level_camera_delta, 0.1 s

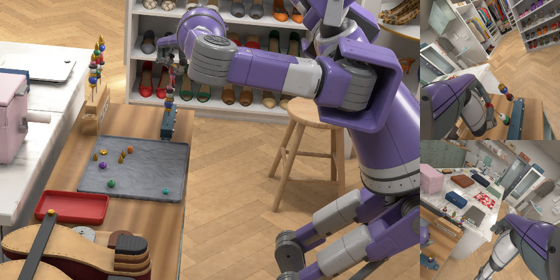R -40 459 1971, 0 100 0, -100 0 7, 96, tips 15 -12 123, 21 106 124, 4 106 125, -13 107 122. L -44 718 1784, -7 99 7, 67 10 -73, 2, tips 17 -34 106, 18 -58 108, 7 -44 67, -10 -42 59. Base. Camera 879, 4 46 89, 100 -9 0

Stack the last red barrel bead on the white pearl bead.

R500500500 L500505500500500500498t500497498i500503498m500500500r500500500 B500500500
